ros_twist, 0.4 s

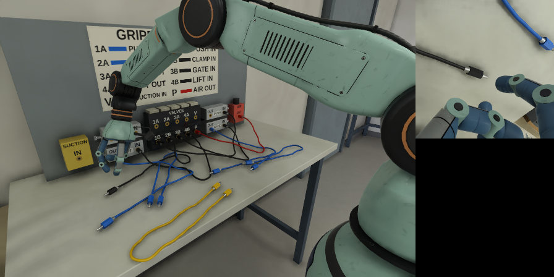R 586 242 83, -13 31 -94, -35 87 34, 33, tips 0 28 102, 20 12 146, -20 12 147. Base. Camera -42 385 413, 72 -58 -37, -63 -78 -1

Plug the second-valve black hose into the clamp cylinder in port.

twist: {linear: {x: 0.024, y: 0.008, z: -0.071}, angular: {x: 0.05, y: 0.01, z: -0.04}}
gripper: {position: 0.033}
thumb: {thumb_x: 0.000, thumb_y: 0.000, thumb_z: 0.000}
index: {index_x: 0.000, index_y: 0.000, index_z: 0.000}
middle: {middle_x: 0.000, middle_y: 0.000, middle_z: 0.000}
cmd_vel: {linear: {x: 0.000, y: 0.000}, angular: {z: 0.000}}
